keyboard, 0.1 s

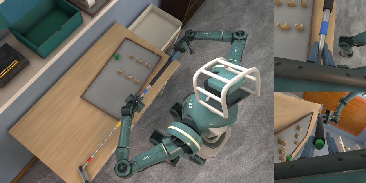R 282 1253 738, -61 17 -77, 37 -80 -47, 30. L 81 1314 489, 38 66 65, 78 14 -61, 13. Base. Camera 1420, 4 93 37, 100 -5 0

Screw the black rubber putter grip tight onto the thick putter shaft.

R> z9 L> x13
